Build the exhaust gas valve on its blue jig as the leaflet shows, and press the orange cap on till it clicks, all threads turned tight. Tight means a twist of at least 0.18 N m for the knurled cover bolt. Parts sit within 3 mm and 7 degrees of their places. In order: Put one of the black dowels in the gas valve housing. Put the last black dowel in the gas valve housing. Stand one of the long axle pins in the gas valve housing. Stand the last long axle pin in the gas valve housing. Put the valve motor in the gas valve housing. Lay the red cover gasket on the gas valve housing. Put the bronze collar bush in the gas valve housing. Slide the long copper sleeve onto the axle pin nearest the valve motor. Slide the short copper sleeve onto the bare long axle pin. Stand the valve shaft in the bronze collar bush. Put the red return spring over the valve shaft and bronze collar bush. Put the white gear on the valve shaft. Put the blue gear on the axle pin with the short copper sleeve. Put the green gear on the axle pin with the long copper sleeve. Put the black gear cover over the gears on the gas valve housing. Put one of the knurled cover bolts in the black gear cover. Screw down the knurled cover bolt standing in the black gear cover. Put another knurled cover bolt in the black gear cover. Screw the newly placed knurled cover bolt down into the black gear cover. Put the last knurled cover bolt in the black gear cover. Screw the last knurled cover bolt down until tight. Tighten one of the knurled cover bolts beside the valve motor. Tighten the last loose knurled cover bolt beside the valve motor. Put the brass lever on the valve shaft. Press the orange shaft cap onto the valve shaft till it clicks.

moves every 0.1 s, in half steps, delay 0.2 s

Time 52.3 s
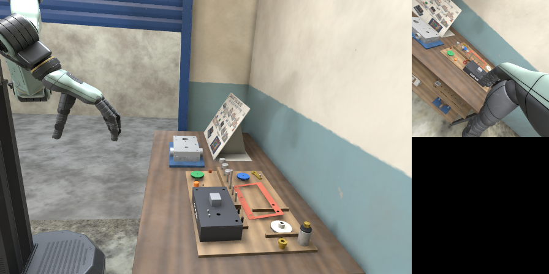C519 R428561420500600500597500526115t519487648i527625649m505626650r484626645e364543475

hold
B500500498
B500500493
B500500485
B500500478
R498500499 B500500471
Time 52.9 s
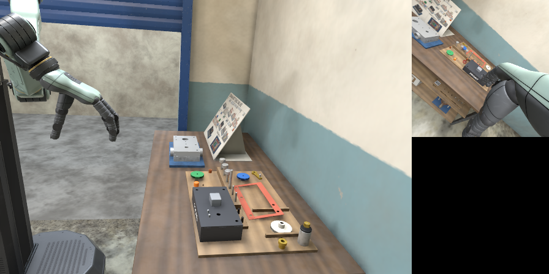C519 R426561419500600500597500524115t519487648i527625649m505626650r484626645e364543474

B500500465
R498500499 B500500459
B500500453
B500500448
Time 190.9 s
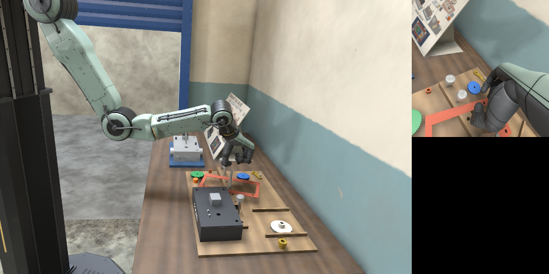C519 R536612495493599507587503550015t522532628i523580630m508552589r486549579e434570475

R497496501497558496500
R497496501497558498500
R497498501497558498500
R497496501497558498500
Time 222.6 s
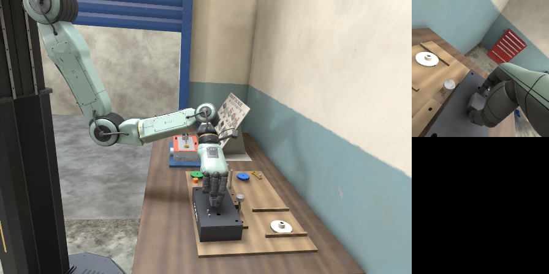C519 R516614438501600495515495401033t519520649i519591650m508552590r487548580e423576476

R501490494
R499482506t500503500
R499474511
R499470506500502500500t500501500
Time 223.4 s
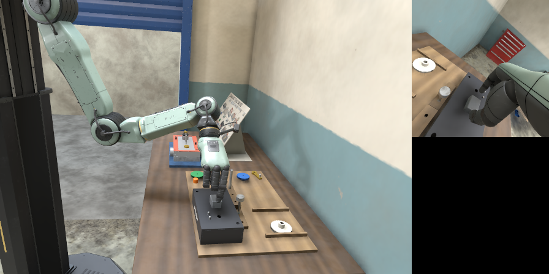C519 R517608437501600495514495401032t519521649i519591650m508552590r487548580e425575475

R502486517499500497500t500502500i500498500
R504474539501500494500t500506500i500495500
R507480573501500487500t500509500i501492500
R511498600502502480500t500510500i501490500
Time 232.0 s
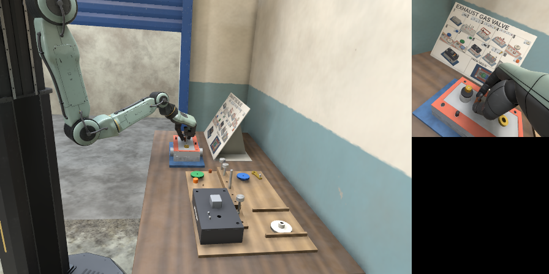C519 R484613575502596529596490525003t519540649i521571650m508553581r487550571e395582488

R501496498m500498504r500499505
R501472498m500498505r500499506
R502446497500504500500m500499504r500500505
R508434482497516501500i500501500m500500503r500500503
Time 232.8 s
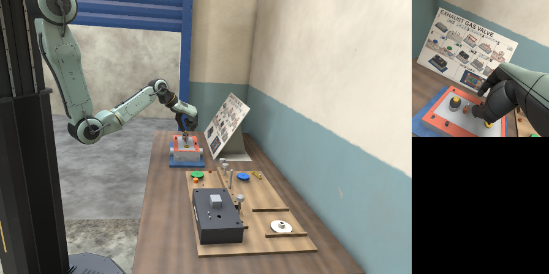C519 R487599569507596527599490509012t519534649i521579650m508551588r487549579e398582491

R538514427488562505500
R541522427488562505500
R539528426487562507500
R540530424489562508500
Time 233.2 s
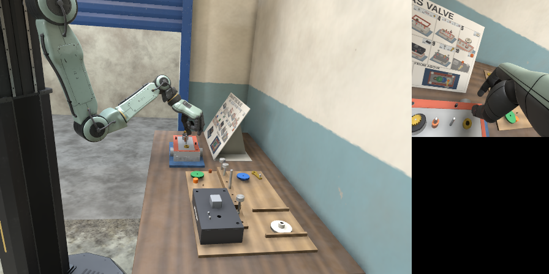C519 R496600553513598515594492466013t519534649i521579650m508552589r487549579e401581494

R542534425491562509500
R542540425490562510500
R542544425491562511500
R539554430494558510500
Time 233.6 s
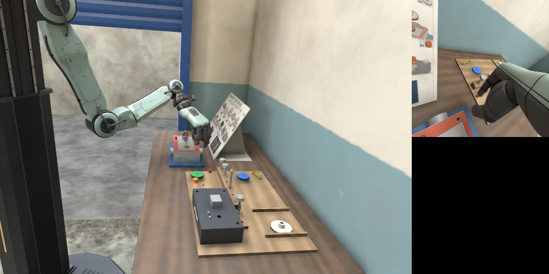C519 R504607536511599502569494427013t519534649i521579650m508552589r487549579e410578500

R535562437495550509500
R523558458497532505500
R511546481498516503500
R501526494
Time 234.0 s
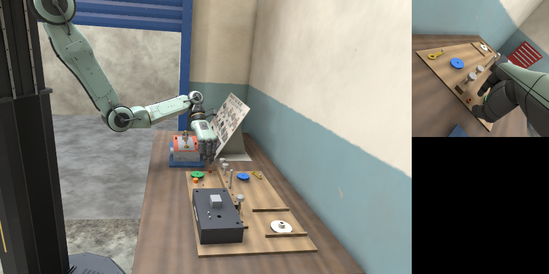C519 R512620522503600496535495407013t519534649i521579650m508552589r487549579e423573504

hold
hold
hold
R509512500
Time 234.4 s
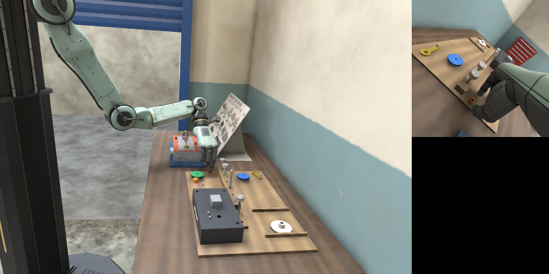C519 R512624520502600495531495405013t519534649i521579650m508552589r487549579e425571504

R516522500
R513522501
R504516500
R500508500
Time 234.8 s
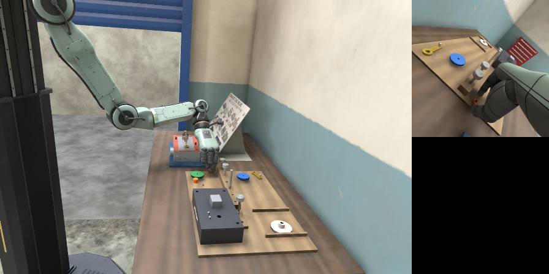C519 R514627520502600495531495405013t519534649i521579650m508552589r487549579e427571505

hold
hold
Rt500503500i500496500
Rt500505500i500495500
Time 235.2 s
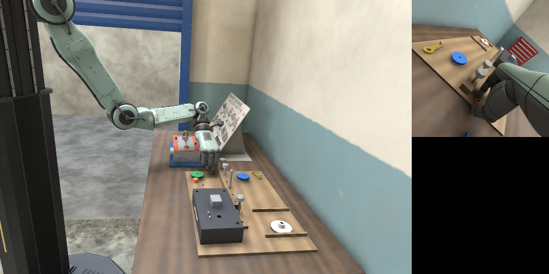C519 R515629520502600495532495405013t519534649i521579650m508552589r487549579e427570505

Ri500494500
Rt501504500i501494500
Rt501504500i501494500
Rt500504500i501493500
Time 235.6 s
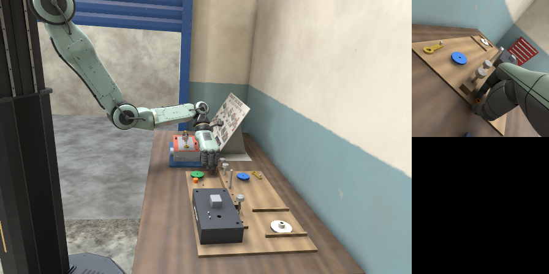C519 R515629520502600495532495405006t519538649i521574651m508552589r487549579e427570505

Rt500504500i501493500
Rt500501499i501496498
Rt501505498i501493497m500500498r500500498
Rt501508497i501492496m500499496r500500496
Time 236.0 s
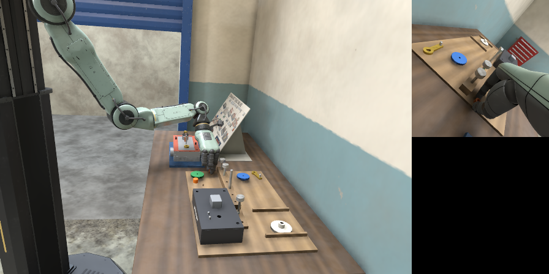C519 R515629520502600495531495405001t519541649i521570652m508552589r487549579e427570505

R500492500t501508498i501493498
R499474502m500500496r500500497
R492454514500488500500m500500496r500500497
R479438534500468500500m500500496r500500497
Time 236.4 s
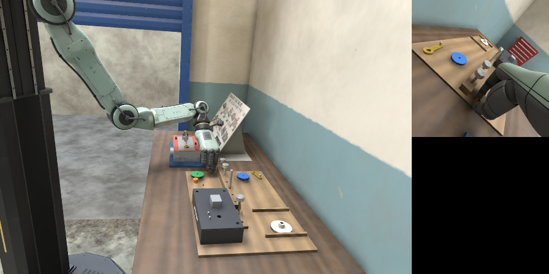C519 R515627520502600495532495405000t519541648i522569650m508551586r487549576e427570505

R466436549500454500500m500500496r500501497
R460444560498446499500m500500496r500501497
R458452563498442499500
R458458563500442500500m500501497r500501497
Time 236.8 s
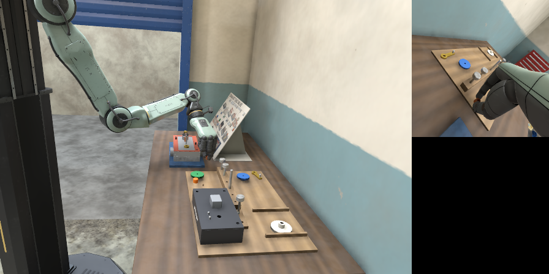C519 R510615529503600496555495416000t519541648i522569650m508552580r487549572e421573504

R458460563502442501500
R458460563500440500500
R459460564500440500500m500501499r500501499
R459462564502442501500
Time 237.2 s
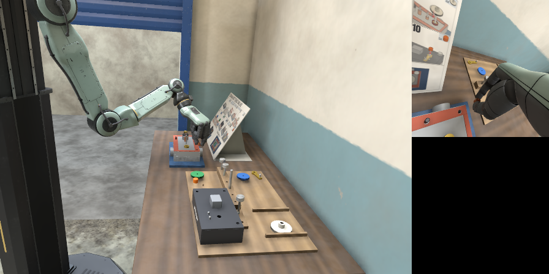C519 R501605543505600497585494448000t519541648i522569650m508553577r487551568e411577501

R459466564502442501500
R459476562500442500500
R463488557502448501500
R469502547502458501500
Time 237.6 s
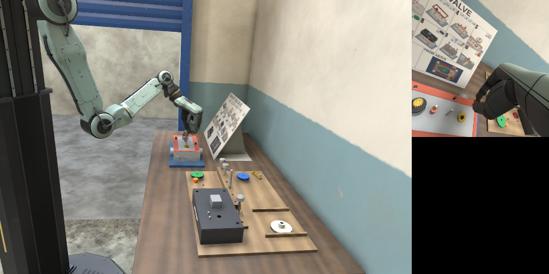C519 R492597557506600499599494490001t519541648i522569650m508554576r487551568e405579500

R480518532502470501500
R490534517502482501500
R496532507
hold
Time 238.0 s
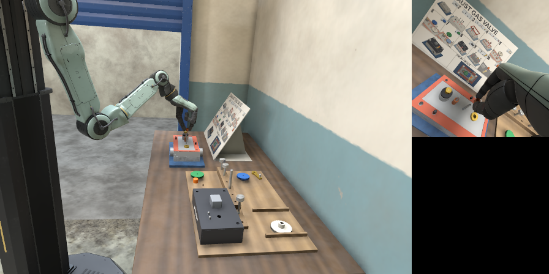C519 R486599566506600501598494518001t519541648i522569650m508554576r487551568e402580498

hold
R500500500
hold
R500504500
R500510500
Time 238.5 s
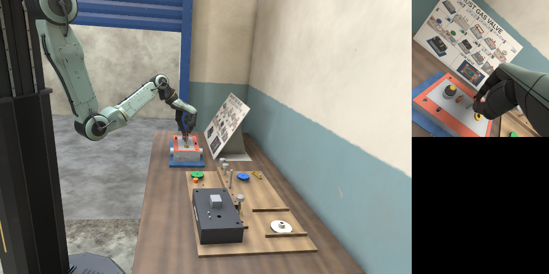C519 R485602567505600501598494520001t519541648i522569650m508554576r487551568e401580496

R499512497
R501512498
R500508500
Rt502507498
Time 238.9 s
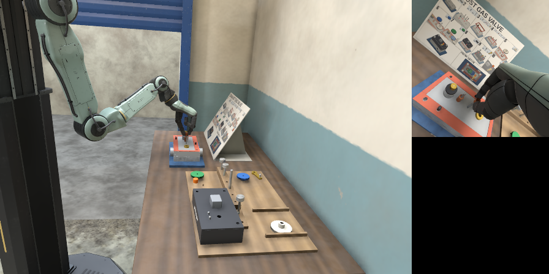C519 R485604567505600501598495520001t519541648i522569650m508554576r487551568e401581496

hold
hold
R500514500
R500530500
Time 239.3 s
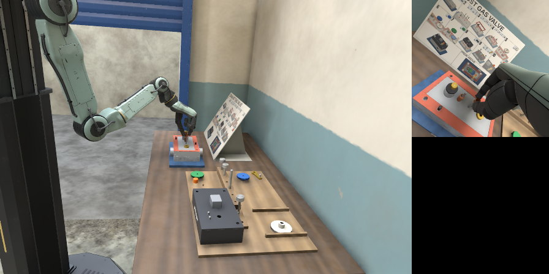C519 R485605567505600501598494520001t520541648i522569650m508554576r487551568e400581496

R500538500
R500538500
R500530500
R498520499
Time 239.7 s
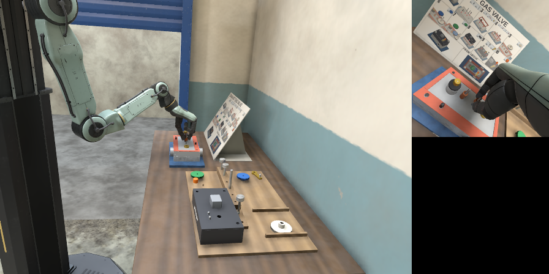C519 R486611567505600501598495520001t520541648i522569650m508554576r487551568e399581494

hold
R500502500
hold
hold
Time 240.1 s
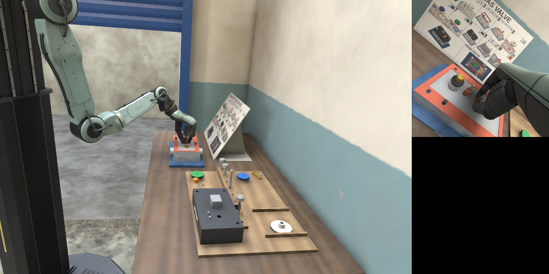C519 R485615567505600501598494520001t520541648i522569650m508554576r487551568e398581493

Rt501505499i501494498
Rt500502500i500498500
Rt500499500i500501500
hold
Rt500499500
Rt500499500i500501500
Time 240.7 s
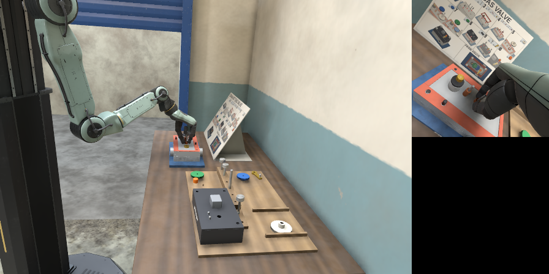C519 R486615567505600501598494520002t520541648i522570651m508554576r487551568e398581493

Rt500496500i499503500
R500496500t500492500i499508499m500499503r500499503
R501474498t500491500i499506499m500497505r500498507
R505448491t500496500m500499508r500497508
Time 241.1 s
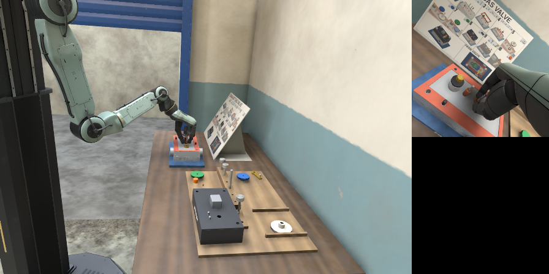C519 R485615567505600501598494520004t520539648i522572651m508554576r487551568e398581493

R516434468t500501500r500499507
R529434443t500503500m500500504r500499505
R541448418m499500503r500500503
R551464400
